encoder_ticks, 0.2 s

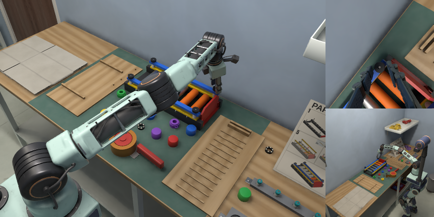R joints 21 74 55 37 -57 64 -133, 815 -80 127, 35 -1 -94, -57 -80 -20, 40. Torso joints 371. Base. Camera -100 -461 924, 57 42 -70, 61 -79 2
2289,2890,2678,2467,1402,2775,530,40,371,0,0,2048

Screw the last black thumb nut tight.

2287,2902,2685,2458,1390,2777,335,36,371,0,0,2048
